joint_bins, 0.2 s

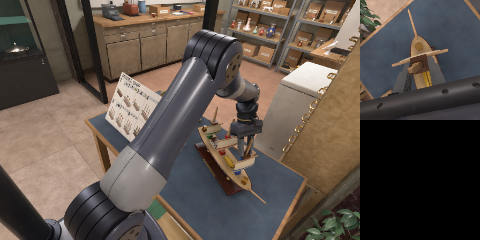R joints -3 54 65 -21 74 -57, 580 -51 978, -17 -36 -92, -93 38 2, 31. Torso joints 576. Base. Camera 20 -192 1506, 59 52 -62, 70 -71 8

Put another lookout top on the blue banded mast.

128 130 128 128 126 129 0 128 128 128 128
